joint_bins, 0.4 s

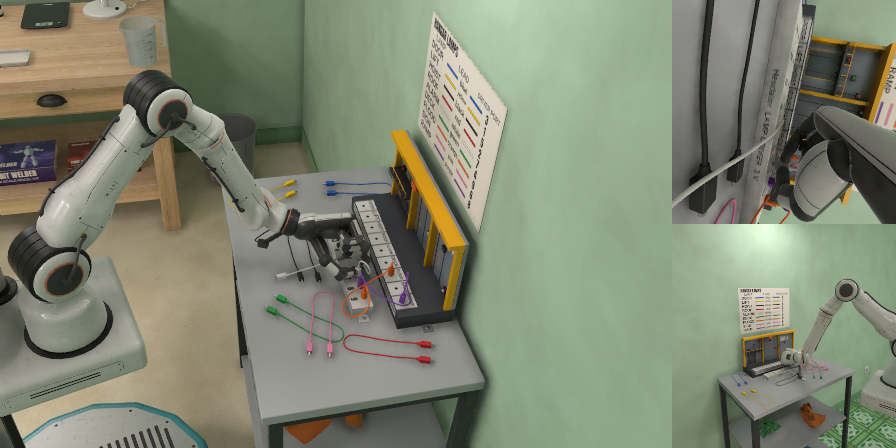R joints -15 41 114 76 -64 -75, 708 -50 847, 26 -84 -47, 96 27 4, 0, tips 25 51 154, 27 79 156, 9 64 89, -15 61 79, -32 60 72. Torso joints 510. Base. Camera 66 -1074 2033, 37 66 -65, 89 -45 4

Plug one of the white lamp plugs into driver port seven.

128 127 125 134 136 111 0 129 131 127 129 126 126 128 128 128 128 128 128 128 128 128 128 128 128 128
